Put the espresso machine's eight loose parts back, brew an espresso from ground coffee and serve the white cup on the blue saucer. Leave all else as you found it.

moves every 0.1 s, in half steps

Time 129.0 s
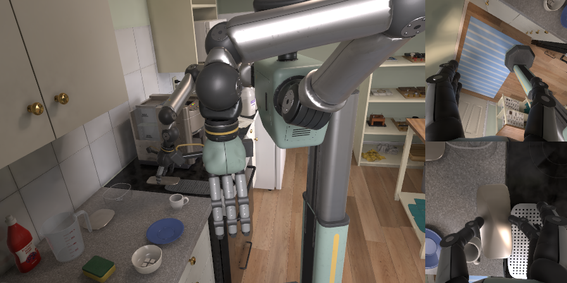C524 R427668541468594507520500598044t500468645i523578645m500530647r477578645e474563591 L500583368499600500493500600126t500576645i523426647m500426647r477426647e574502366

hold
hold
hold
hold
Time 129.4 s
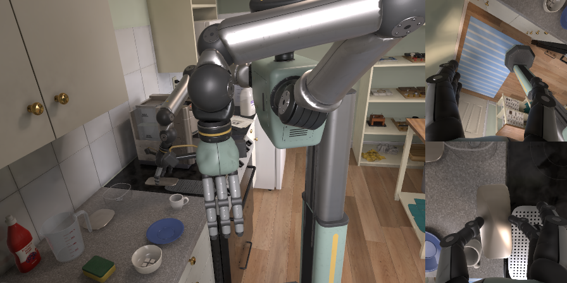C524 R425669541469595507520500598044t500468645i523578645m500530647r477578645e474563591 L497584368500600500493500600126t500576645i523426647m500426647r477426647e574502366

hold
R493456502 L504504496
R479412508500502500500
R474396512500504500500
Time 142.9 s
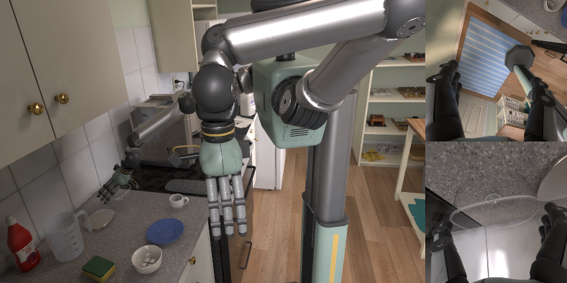C524 R370682540447582519456492411126t500412637i523587638m500587638r477587639e467587558 L498584368499600500493500600126t500576645i523426647m500426647r477426647e574503366

Rt500507504i500494504m500494504r500492505
Rt500510506i500491506m500491506r500489506
Rt500511507i500489507m500489507r500489506
Rt500509505i500489505m500489505r500489504
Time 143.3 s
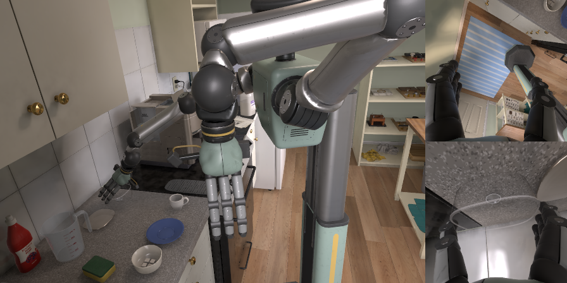C524 R370682540447582519456492411126t500421643i523578645m500577645r477575645e467587558 L498584368499600500493500600126t500576645i523426647m500426647r477426647e574503366

Rt500509503i500488503m500488503r500490502
Rt500509501i500489501m500489501
Rt500498499i500497500m500500501r500496500
R501500499t500496499m500498501r500501500
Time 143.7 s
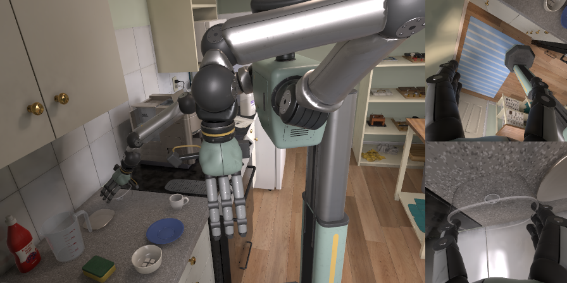C524 R370682540447582519456492411126t500424643i523569646m500572646r477567647e467587558 L498584368499600500493500600126t500576645i523426647m500426647r477426647e574503366

Rt500501502i500498502m500495502r500499501
Rt500508504i500496502m500493502r500496502
Rt500511504i500494502r500494501
Rt500513505i500492501m500492501r500493500
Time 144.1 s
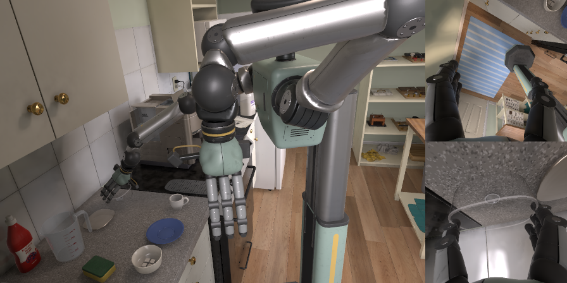C524 R370682541447582519456492411126t500424644i523569647m500571646r477562648e467587558 L499584368499600500493500600126t500576645i523426647m500426647r477426647e574503366

Ri500491501m500491501r500495500
Rm500490502
hold
hold
R504474498
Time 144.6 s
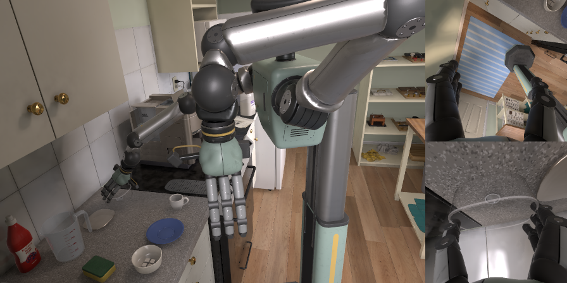C524 R370682541447582519456492411126t500423644i523568646m500571646r477559648e467587558 L498584368499600500493500600126t500576645i523426647m500426647r477426647e574503366

R506444502e496462544
R510416516
R517406529
R522400541
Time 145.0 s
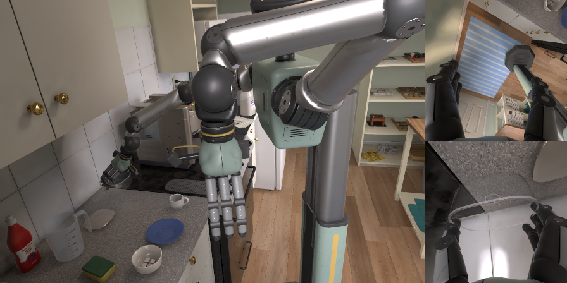C524 R372663545446582519456492411126t500424644i523568646m500571646r477559648e466576569 L498584368499600500493500600126t500576645i523426647m500426647r477426647e574503366

R523404547
R523406550
R524408548e526446573
R524408548
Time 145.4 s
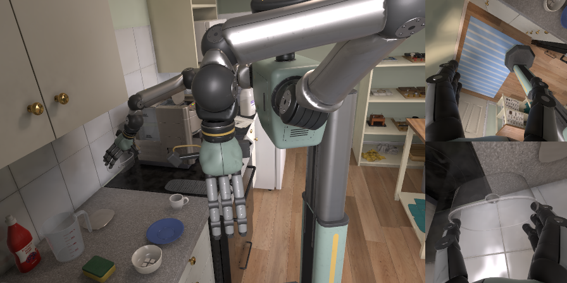C524 R376646555446582519456491411126t500424644i523568646m500571646r477559648e471565584 L498584368499600500493500600126t500576645i523426647m500426647r477426647e574503366

R526408549
R526408552
R526410552
R526410552
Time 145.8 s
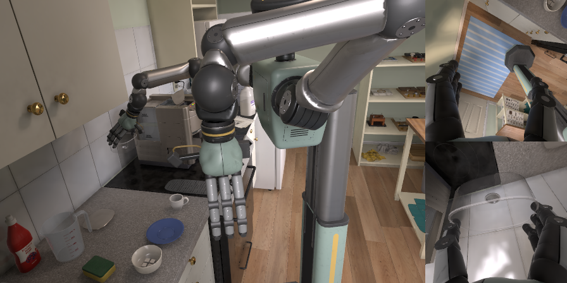C524 R382623569446582519456492411126t500424644i523568646m500571646r477559648e477555595 L498584368499600500493500600126t500576645i523426647m500426647r477426647e574503366

R526410552
R524412551
R526412552e542464543
R527412551e548448540
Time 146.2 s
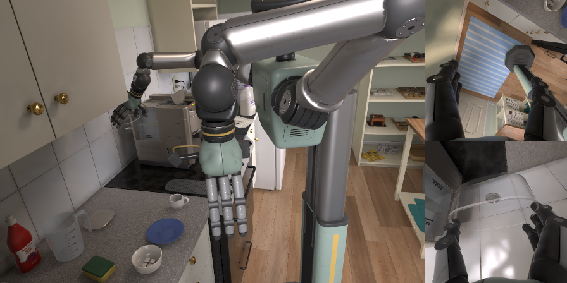C524 R387604581446582519456492411126t500424644i523568646m500571646r477559648e485547603 L498584368499600500493500600126t500576645i523426647m500426647r477426647e574503366

R527410554e549444535
R527412554499500499500e550446531
R526414555e551448527
R525416559e550452522
